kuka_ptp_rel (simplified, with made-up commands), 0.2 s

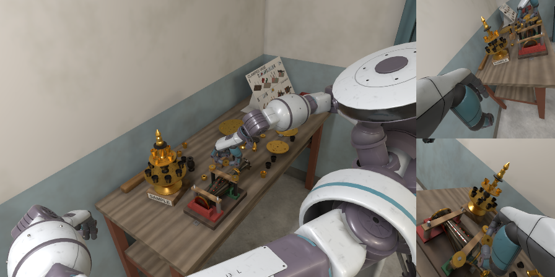R joints 94 53 -77 127 45 -72 56, 645 -110 167, 4 -1 -100, 94 33 3, 12, tips 24 35 133, 26 80 135, 9 55 79. L joints -42 111 54 83 129 -51 -53, 745 499 203, 0 0 -100, -64 76 0, 43, tips 21 -26 153, 30 -89 155, 5 -90 155. Torso joints 462. Base. Camera 21 683 983, 56 -62 -56, -77 -63 -7

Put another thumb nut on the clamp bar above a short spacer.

R: PTP_REL {A1 0.47, A2 -3.62, A3 -0.86, A4 0.16, A5 1.74, A6 1.73, A7 -4.18}
R: GRIP(0.0)
L: PTP_REL {A1 -0.08, A2 0.00, A3 -0.01, A4 0.00, A5 0.02, A6 0.04, A7 -0.03}
L: GRIP(43.4)
